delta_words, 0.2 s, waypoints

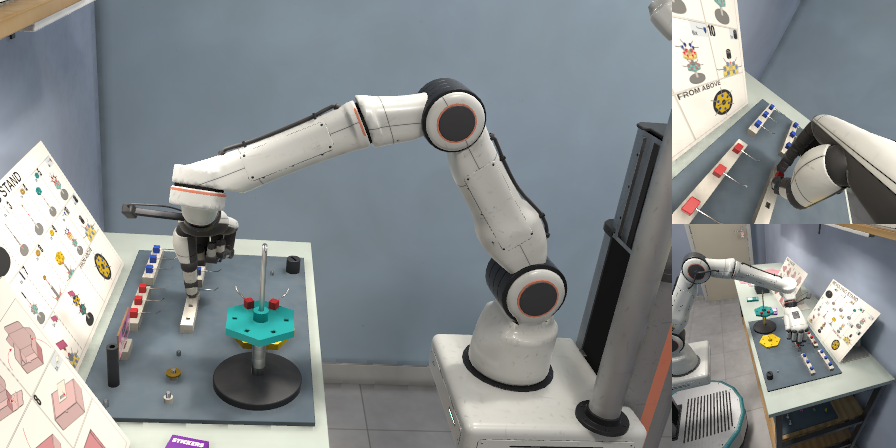R -214 672 1208, -1 100 4, -8 -4 100, 0, tips 21 51 176, 23 81 178, 9 62 92, -14 58 82, -31 58 74. Base. Camera 721, 4 40 92, 100 -9 0

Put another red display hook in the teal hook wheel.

R up 6 open 1t501509497i501491497m500501498r500502499l500500499 B500500500
